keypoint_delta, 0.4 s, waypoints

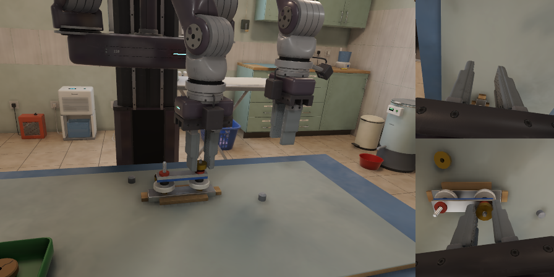R 0 228 497, -1 100 0, 90 1 43, 25. L 166 187 563, 0 100 0, 27 0 -96, 33. Base. Camera 308, 2 34 94, 100 -6 0

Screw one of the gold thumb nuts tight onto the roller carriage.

R500500501505500539493500459 L500500500 B500500500
